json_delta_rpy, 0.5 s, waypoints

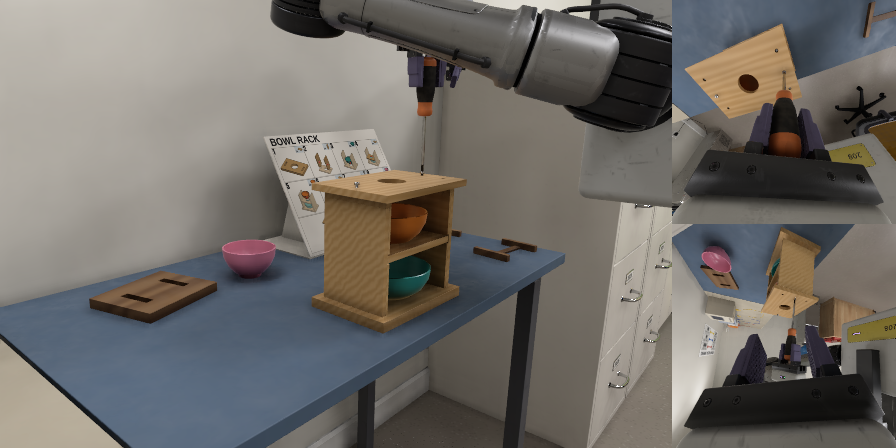R 461 -195 406, -11 67 -74, -90 -38 -21, 50. L 383 25 389, -1 0 -100, -60 -80 1, 29. Base. Camera -71 915 368, 57 -79 -24, -81 -59 1

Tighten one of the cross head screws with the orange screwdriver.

{"right": {"position": {"x": -0.2, "y": -0.1, "z": 0.0}, "rotation": {"roll": 0.1, "pitch": -0.1, "yaw": 0.0}}, "left": {"position": {"x": -1.2, "y": 0.3, "z": 6.0}, "rotation": {"roll": -0.1, "pitch": -0.6, "yaw": 28.7}, "grip": 0.00}, "base": {"forward": -0.1, "left": 0.0, "turn_left": 0.0}}
